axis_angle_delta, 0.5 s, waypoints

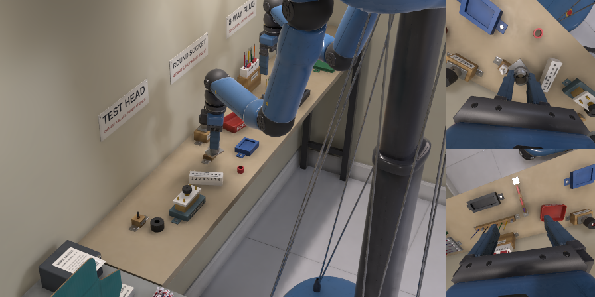R 492 -350 201, 0 0 -100, 0 100 0, 94. L 467 28 96, 5 -2 -100, -51 86 -4, 29. Base. Camera -605 1550 1321, 47 -69 -56, -82 -57 0

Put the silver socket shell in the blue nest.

right position: 0.0 0.0 0.0
left position: -2.7 -11.7 -1.2; rotation: -0.18 -0.11 0.98 14.6; gripper: 0.0
base: 0.0 0.0 0.0
